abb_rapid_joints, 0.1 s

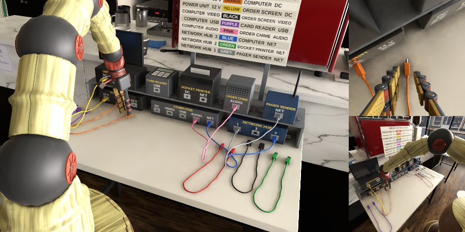R joints -45 42 23 66 -12 42 56, 584 506 42, 18 -1 -98, -4 -100 0, 29. Torso joints 171. Base. Camera -83 -434 682, 62 60 -51, 71 -70 3
MoveAbsJ [-45.3,42.5,22.7,66.3,-12.0,41.8,56.4], vmax, fine, tool0;
g_MoveTo 28.7;
Set_torso [170.7];
Set_base [0.0,0.0,0.0];

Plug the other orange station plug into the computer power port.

MoveAbsJ [-45.2,43.6,23.2,65.9,-12.4,40.3,56.7], vmax, fine, tool0;
g_MoveTo 17.9;
